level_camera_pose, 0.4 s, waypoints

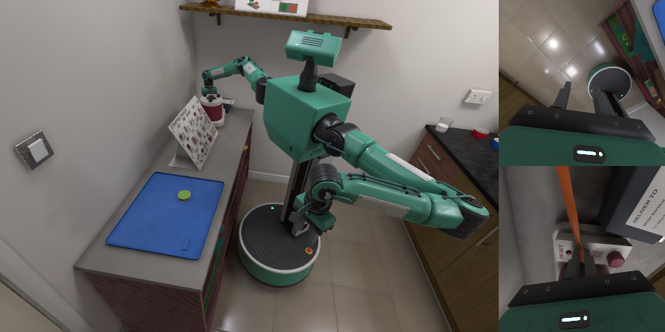R -252 808 1735, 6 98 -18, 95 0 31, 11. L 206 585 418, 0 100 1, -52 0 85, 42. Base. Camera 900, 4 63 77, 100 -7 0
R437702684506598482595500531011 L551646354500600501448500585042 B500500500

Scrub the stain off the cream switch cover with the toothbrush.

R438703681506598482595500531000 L551646355500600501448499586042
